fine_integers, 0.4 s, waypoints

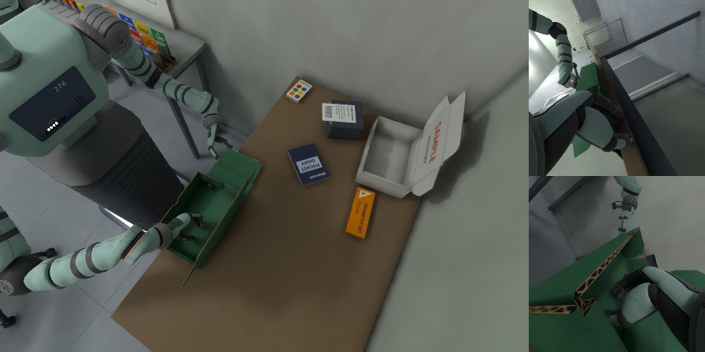R 538 -55 796, 37 9 -93, -7 100 7, 28, tips 11 20 105, 18 60 106, 4 60 106. L 458 229 763, 92 -1 -38, -3 99 -10, 28, tips 13 -19 104, 18 -59 105, 4 -60 105. Base. Camera 806 -107 1574, -22 37 -90, 85 53 1
53770,-5484,79610,-798,27607,1127,2758,1081,1960,10451,1762,5976,10570,376,5981,10556,45772,22870,76327,-946,19627,-835,2795,1270,-1890,10434,1766,-5940,10504,359,-5950,10533,0,0,0

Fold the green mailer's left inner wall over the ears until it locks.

53929,-5440,78740,-804,27664,1172,2896,1890,1847,10469,1783,5974,10547,379,5988,10553,46526,22801,82346,-700,20165,-1278,2803,1270,-1846,10453,1766,-5955,10505,354,-5947,10529,4,10,0
